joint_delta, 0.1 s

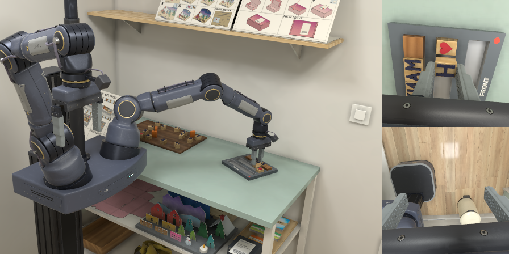R joints 12 6 3 65 -21 105 -15, 388 -402 501, 0 0 -100, 0 -100 0, 110. L joints 27 62 -44 52 28 61 -83, 478 611 55, 0 0 -100, -44 -90 0, 29. Torso joints 580. Base. Camera 1079 -1089 892, -46 81 -36, 86 51 5

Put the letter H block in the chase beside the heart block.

L509516507491503489501492 B500500500
